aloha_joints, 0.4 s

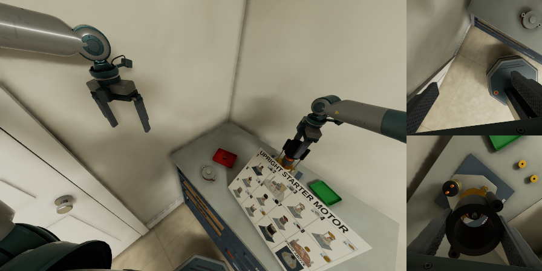R joints 93 44 -103 80 -86 79 -48, 696 -348 1076, 0 0 -100, -99 12 0, 78. L joints -23 127 28 120 120 -73 42, 469 370 1290, 0 0 -100, 0 -100 0, 128. Torso joints 877. Base. Camera 139 17 1607, 72 16 -68, 21 -98 0
[-0.397, 2.224, 0.481, 2.103, 2.096, -1.277, 0.740, 1.00, 1.617, 0.764, -1.802, 1.391, -1.501, 1.379, -0.837, 0.61, 0.877, 0.000, 0.000, 0.000]

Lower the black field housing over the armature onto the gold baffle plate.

[-0.397, 2.222, 0.481, 2.104, 2.095, -1.276, 0.740, 1.00, 1.592, 0.761, -1.806, 1.388, -1.515, 1.355, -0.835, 0.53, 0.877, 0.000, 0.000, 0.000]
